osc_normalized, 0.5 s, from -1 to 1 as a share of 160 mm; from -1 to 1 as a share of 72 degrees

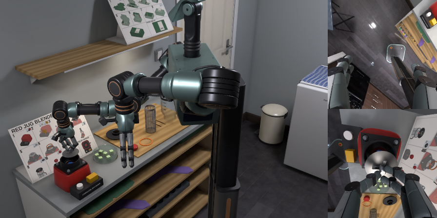R 621 -185 195, -4 -17 -98, 83 -56 7, 1, tips 0 -11 146, 12 12 147, -12 2 144. L 315 328 505, 0 0 -100, 0 -100 0, 126, tips 0 75 145, 12 -74 147, -12 -74 147. Base. Camera 268 1301 1158, -7 -88 -46, -100 8 -2

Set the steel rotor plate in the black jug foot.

[0.025, 0.050, -0.009, 0.005, 0.003, 0.012, 1.00, 0.000, 0.000, 0.000, 0.000, 0.000, 0.000, 0.000, 0.000, 0.000, 0.000, 0.000, 0.000, 0.000, 0.000, 0.000, -1.00, 0.000, 0.000, 0.000, 0.000, 0.000, 0.000, 0.000, 0.000, 0.000, 0.000, 0.000, 0.000]
